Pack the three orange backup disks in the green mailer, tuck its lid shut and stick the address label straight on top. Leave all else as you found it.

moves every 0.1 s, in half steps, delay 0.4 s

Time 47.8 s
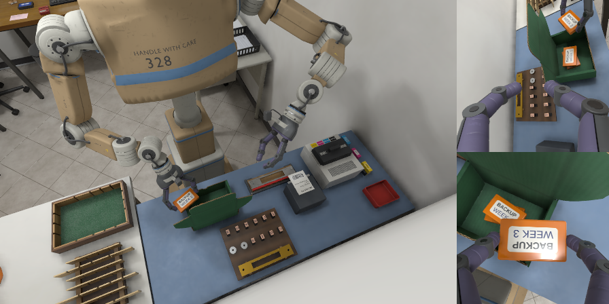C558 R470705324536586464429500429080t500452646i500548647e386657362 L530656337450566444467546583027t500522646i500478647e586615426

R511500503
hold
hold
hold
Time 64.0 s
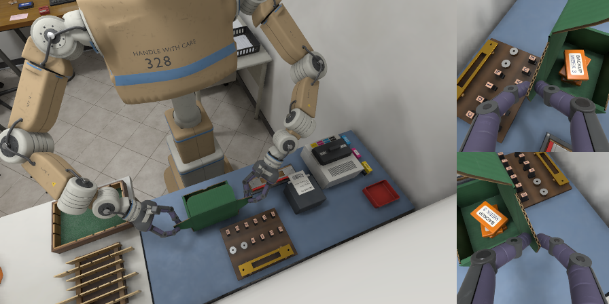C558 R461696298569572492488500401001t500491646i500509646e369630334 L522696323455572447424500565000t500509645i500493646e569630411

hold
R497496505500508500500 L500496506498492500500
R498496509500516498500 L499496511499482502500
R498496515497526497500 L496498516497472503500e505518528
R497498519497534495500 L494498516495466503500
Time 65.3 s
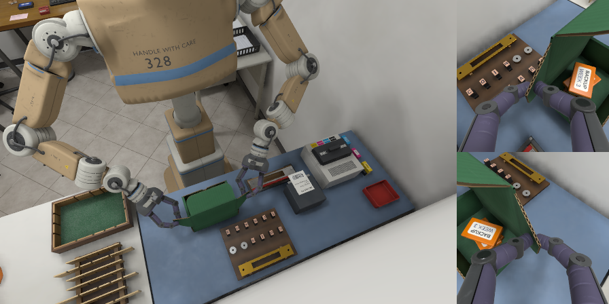C558 R460697304565566462449500414000t500493645i500508646e361640349 L519696327479565427404500528000t500508645i500493646e566642426

R525510543489516490500 L454510514485484500500e441532496
R517516541489508490500 L461516518485492500500
R505522538487504491500 L471522524485496500500
R496526534488502493500 L478526526485498500500
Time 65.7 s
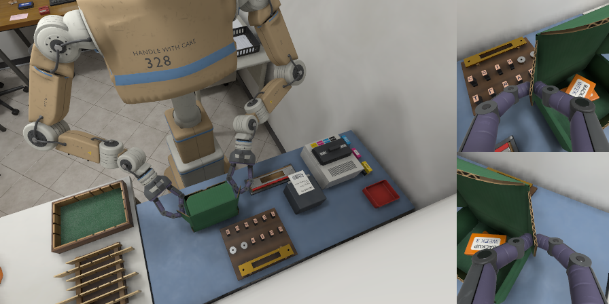C558 R464697311559558444431501428000t500494645i500507645e366651361 L511697330495558419400500506000t500507645i500494645e555651428

R495528530490500492500 L484528525487500497500i500521490
R498526523492498492500 L486526520487502497500
R497528519492496492500 L490528517487504499500
R496528517490494492500i500480490 L491528515487506499500
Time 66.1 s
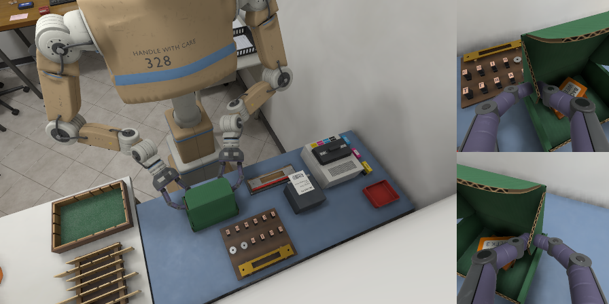C558 R465701319558550436426500433000t500493645i500507644e369656371 L505701335501550413400499498000t500508645i500494645e547656431

R500522515492494494500 L493522512489506499500
R501516512495496495500t500512494i500485493 L494516510494504500500
Rt500504498i500495498
Rt500499500i500501500
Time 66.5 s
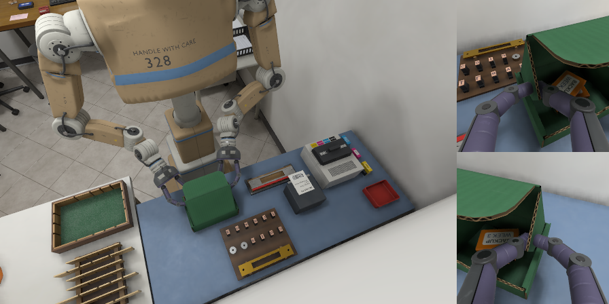C558 R463707322561542433426500433000t500493646i500506644e370657376 L503707339501542409400500498000t500509646i500494645e543658435

Rt500497500i500503500
Rt500495500i500505500 L499500502t500482490i500519490
Rt500490500i500510501
R500498502t500492500i500511502
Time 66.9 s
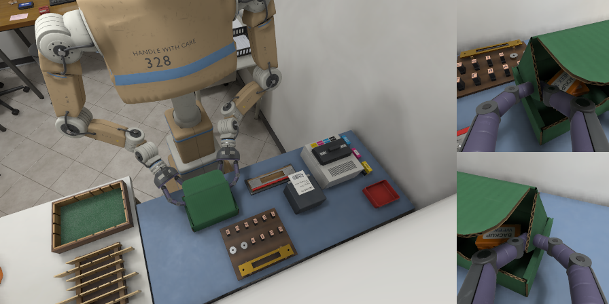C558 R463710324563538432427500432000t500492646i500507644e371657377 L503709340500538407400500500000t500509646i500495645e541659435

Ri500508502 L499500502500502500500
Ri500502501
hold
hold
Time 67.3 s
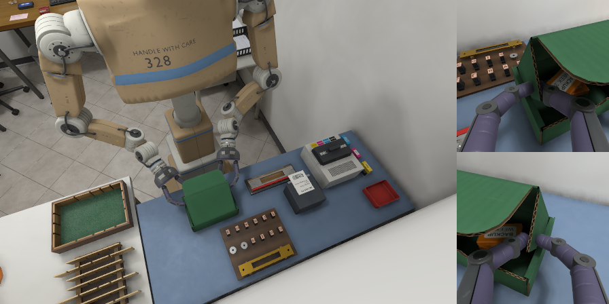C558 R463710324564538433427500431013t500484646i500514645e371657377 L503709340500538407400500500000t500509646i500495645e541659435

R496494507
R486488512500498500500
R472476513504494499500 Li500518491
R460462506510488498500e433460463
R455446485520476497500
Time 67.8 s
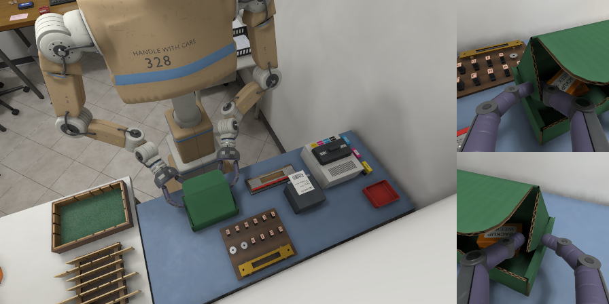C558 R463710324564538433427500431020t500481646i500518646e370657377 L503709340500537407400500500000t500509646i500495645e541659436

R459436461527464499500
R489440439528454505500
R523456426523450511500
R552476419518452516500
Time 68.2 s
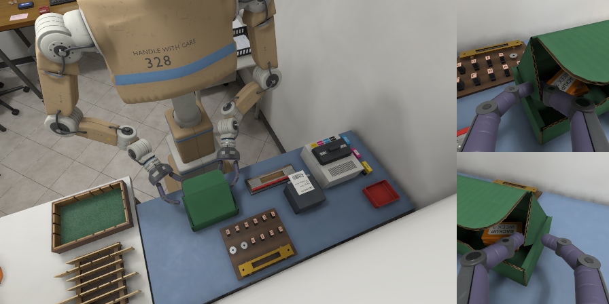C558 R457704326568541439432505427021t500481646i500518646e357649369 L503709340500537407400500500000t500509646i500495645e541659435

R575492421514454521500
R589514444505464528500
R597534469496474534500e641494431
R604550486488478536500
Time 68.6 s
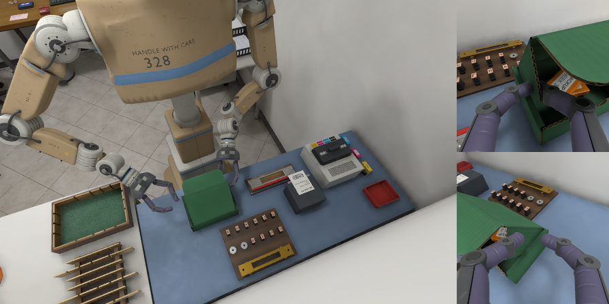C558 R457694313581552472458517411020t500481646i500518646e355633346 L503709340500537407400500500000t500509646i500495645e541659436

R599554493486482534500 Li500517492
R581550502487488530500
R561544505490492525500
R530534511493496514500
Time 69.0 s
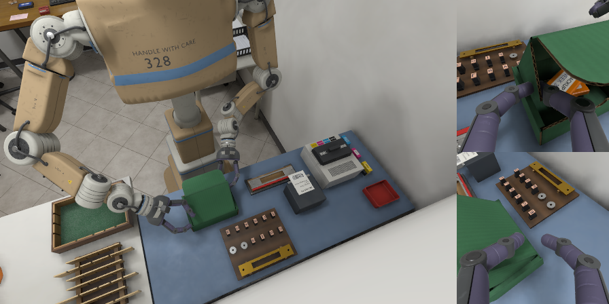C558 R477700302572569492478512403020t500481646i500518646e384632331 L503710340500537407400500500000t500509646i500495645e541659436

R510522514495498505500
R497512513499500502500 Lt500481489
R496506509 Lt500486493i500513495
R497502505 Lt500495498i500505499
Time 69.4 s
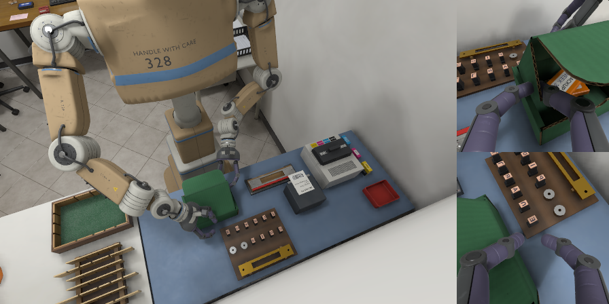C558 R492712302558581493486501401020t500481646i500518646e407632331 L503710340500537407400500500000t500509646i500495645e541659436

Lt500501500i500499500
Lt500503500i500497500
L498498500t500505500i500495500
Lt500509500i500490501
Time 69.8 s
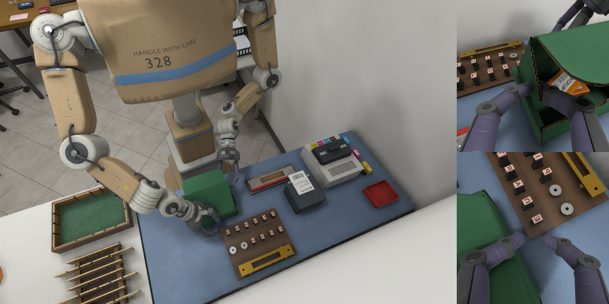C558 R492715303557582492487500401020t500481646i500518646e408633332 L503710340500537407400500500000t500509646i500494645e541659436

Lt500507500i500489501
Lt500504500i500493501
hold
Rt500501500
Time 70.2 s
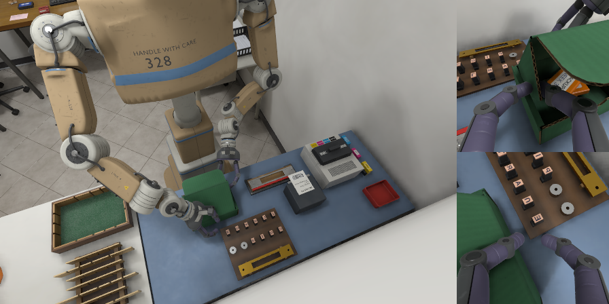C558 R492715303557582493487500401020t500481646i500518646e408633332 L503710340500538407400500500006t500513646i500491645e541659436

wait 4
Rt500499500 L500498500
hold
L498498500
hold
hold
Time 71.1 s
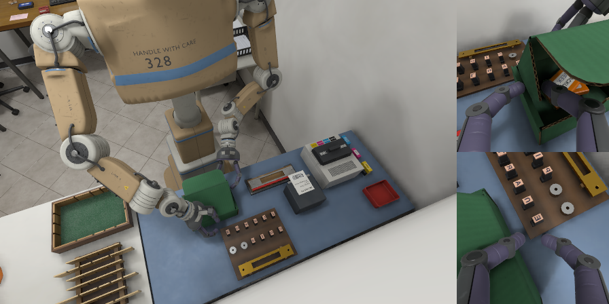C558 R492715304557582493487500401019t500482646i500518646e408633332 L503710340499538407400500501020t500519646i500483646e541659436

L500494508
L499490519e513496503
L498482533498504500500
L497472546498510500500
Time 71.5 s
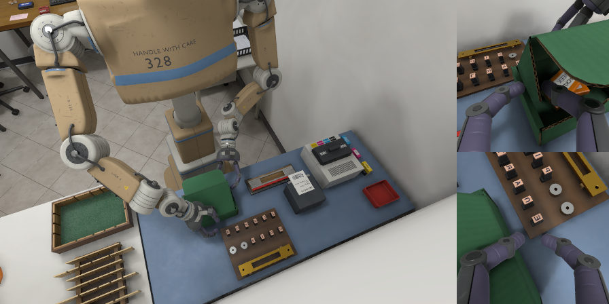C558 R492715303557582493486500401020t500482646i500518646e408633332 L503710340499538407400500501020t500519646i500483646e541659435

L494456557496522499500
Rt500499501 L487442561494532500500
L475430548492532502500
L462426528495528503500e553470497
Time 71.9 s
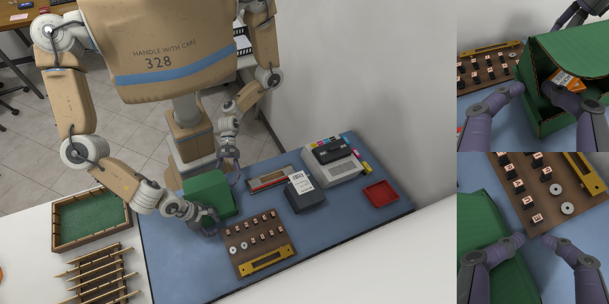C558 R492715303557582493487500401020t500481646i500518646e408633332 L502707345497537407400500503020t500519646i500483646e546657439

L446436499499520502500e518486473
L433452474504510501500e481506457
Rt500501499 L428476459510500498500e447522447
L428496452513494495500e428524444
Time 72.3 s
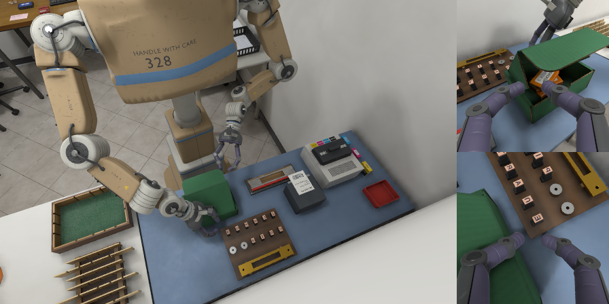C558 R492715304557582493487500401021t500481647i500518646e408633332 L498695356478534409403500523020t500519646i500482646e560651443

L445504462511494495500e437518456
L463504476507496496500e455510470
L481502490505498497500
hold
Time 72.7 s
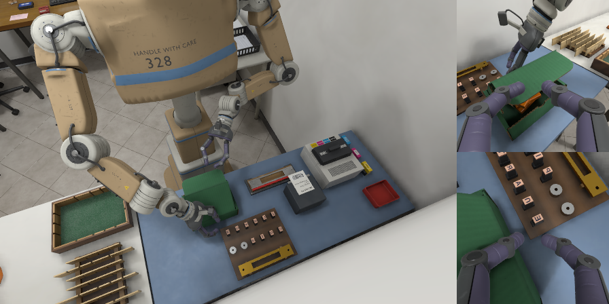C558 R492715304557582493487500401020t500481646i500518646e408633332 L484687349473538412404499528020t500519646i500482646e550655433

Rt500499500 L500498502
hold
L500498502
L501504504
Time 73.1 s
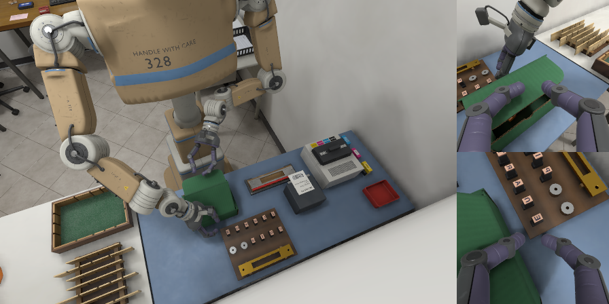C558 R492715303557582493486500401020t500482646i500518646e408633332 L477689345477544413403500525020t500519646i500482646e544656430

L500510506500502500500
L500518508
R499496504 L500524508500504500500
R497496505498502499500 L500524506502502500500
R495496505 L501522504504500499500
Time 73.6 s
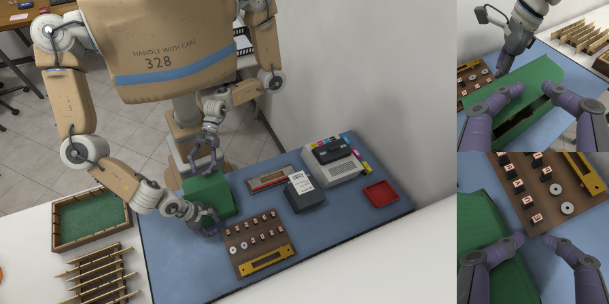C558 R492715303557582493487500401020t500481646i500518646e408633332 L477690345477544413403500526020t500519646i500482646e544656430

R495498505498502499500 L500522500506500499500
R497498505498502499500 L502522500506500499500i500499501
R497498505498502499500 L501522496506500499500e503494487
R497496505498502499500t500499501 L502520493508500498500
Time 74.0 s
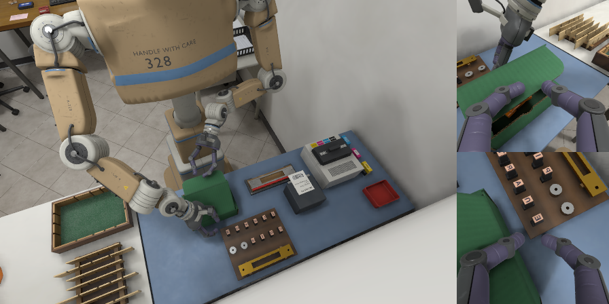C558 R492715304557582491486500401020t500481646i500518646e406634332 L477695345476545414404500527020t500519646i500483646e544657431

R499496502 L504520491508502498500
R499496502496500499500 L505518488508500498500i500498501
R500496502493500498500 L505518486508500498500
R499496502t500501499 L504514484508500498500
